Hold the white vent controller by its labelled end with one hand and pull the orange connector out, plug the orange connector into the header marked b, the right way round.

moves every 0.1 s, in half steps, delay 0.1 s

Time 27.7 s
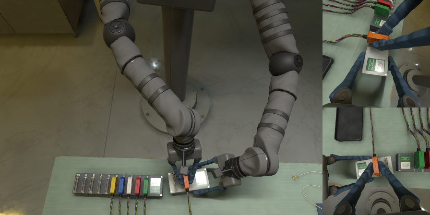C564 R513707283506589454401500487013e462636380 L521719285432573491487500599069e596661368

hold
hold
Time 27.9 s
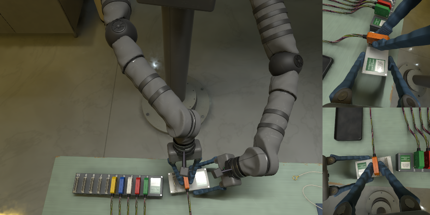C564 R513707282505589455401500488013e463635380 L521719285432573491487500599069e596661368

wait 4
R501502496
hold
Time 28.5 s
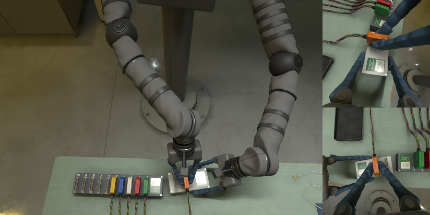C564 R513707282505589455401500488013e463635380 L521719285432573491487500599069e596661368

hold
R500502498
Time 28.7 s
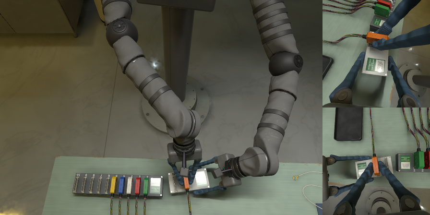C564 R513707282506589455401500487013e464635380 L521719285432573491487500599069e596661368

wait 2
R492504497
R482504496
